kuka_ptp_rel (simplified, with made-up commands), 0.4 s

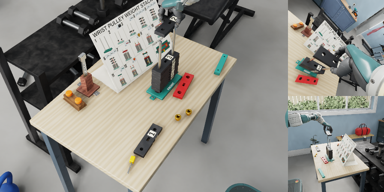R joints 107 42 -103 97 66 -70 58, 638 -146 353, 2 -11 -99, 100 0 2, 40, tips 15 21 124, 24 76 125, 7 76 126, -10 43 55, -22 41 51. Torso joints 730. Base. Camera 112 784 1108, 38 -54 -75, -82 -58 0

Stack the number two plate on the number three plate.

PTP_REL {A1 -1.64, A2 -1.36, A3 0.15, A4 -0.75, A5 -0.68, A6 0.85, A7 0.78}
GRIP(25.1)
